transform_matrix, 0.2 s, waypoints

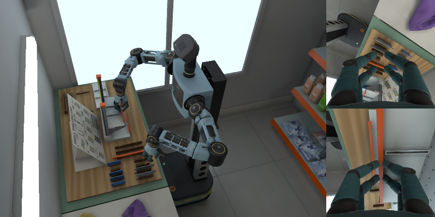R 436 -169 158, 5 0 -100, 100 -6 5, 3, tips 18 -9 130, 19 10 131, -19 10 130, -19 -9 130. L 355 313 250, 7 -11 -99, 87 49 0, 15, tips 19 15 131, 19 -16 131, -19 -15 131, -19 16 131. Base. Camera 582 1204 1611, -21 -65 -73, -96 28 2
right matrix: 0.061 0.997 0.049 0.436 0.998 -0.062 0.001 -0.169 0.004 0.049 -0.999 0.158; gripper: 0.003; thumb: 0.018 -0.009 0.130; index: 0.019 0.010 0.131; middle: -0.019 0.010 0.130; ring: -0.019 -0.009 0.130
left matrix: -0.489 0.870 0.067 0.355 0.863 0.493 -0.111 0.313 -0.129 0.004 -0.992 0.250; gripper: 0.015; thumb: 0.019 0.015 0.131; index: 0.019 -0.016 0.131; middle: -0.019 -0.015 0.131; ring: -0.019 0.016 0.131
base: 0.000 0.000 0.000

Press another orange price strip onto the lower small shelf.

right matrix: 0.064 0.997 0.044 0.437 0.998 -0.064 0.000 -0.170 0.003 0.044 -0.999 0.157; gripper: 0.000; thumb: 0.018 -0.005 0.128; index: 0.019 0.004 0.128; middle: -0.019 0.005 0.128; ring: -0.019 -0.004 0.127
left matrix: -0.489 0.870 0.064 0.357 0.863 0.493 -0.111 0.312 -0.128 0.002 -0.992 0.250; thumb: 0.019 0.015 0.130; index: 0.019 -0.015 0.131; middle: -0.019 -0.016 0.131
